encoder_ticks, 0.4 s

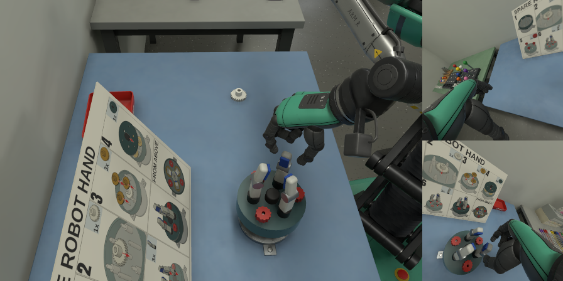R joints 132 35 -112 106 88 -107 132, 501 -175 196, -1 1 -100, 34 -94 -1, 20, tips 15 22 124, 15 71 126, 6 43 74, -10 40 66, -22 39 60. L joints 86 48 -50 112 59 -98 49, 542 178 242, 0 0 -100, -100 0 0, 96, tips 15 12 123, 21 -106 124, 4 -106 125, -12 -107 122, -28 -104 102. Torso joints 195. Base. Camera 849 8 686, -42 -46 -78, -75 66 2
3548,2445,779,3253,3044,832,3555,20,15,22,124,15,71,126,6,43,74,-10,40,66,-22,39,60,3024,2599,1477,3321,2723,931,2611,96,15,12,123,21,-106,124,4,-106,125,-12,-107,122,-28,-104,102,195,0,0,2048

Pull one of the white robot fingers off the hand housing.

3562,2437,738,3261,3051,869,3569,11,15,28,124,15,66,126,6,43,74,-10,39,66,-21,39,60,3026,2599,1477,3322,2723,930,2611,96,15,12,123,21,-106,124,4,-106,125,-12,-107,122,-28,-104,102,194,0,0,2048
